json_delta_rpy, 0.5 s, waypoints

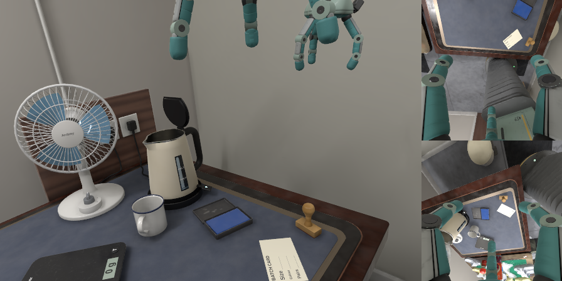R 301 -411 394, 10 -4 -99, -12 99 -5, 109, tips 0 -65 147, 53 31 147, -53 31 147. L 447 -71 462, 0 0 -100, 0 -100 0, 142, tips 0 82 147, 71 -41 147, -71 -41 147. Camera 439 252 462, 19 -92 -34, -98 -16 -11

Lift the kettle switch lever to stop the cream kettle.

{"right": {"position": {"x": 93.8, "y": -15.0, "z": -100.0}, "rotation": {"roll": -7.7, "pitch": -13.5, "yaw": 16.7}, "grip": 0.52, "thumb": {"thumb_x": 0.0, "thumb_y": 14.3, "thumb_z": 0.0}, "index": {"index_x": -18.6, "index_y": -11.2, "index_z": 0.0}, "middle": {"middle_x": 18.6, "middle_y": -11.1, "middle_z": 0.0}}, "left": {"position": {"x": -0.7, "y": 0.0, "z": 1.2}, "rotation": {"roll": 0.1, "pitch": -0.2, "yaw": -0.1}}}
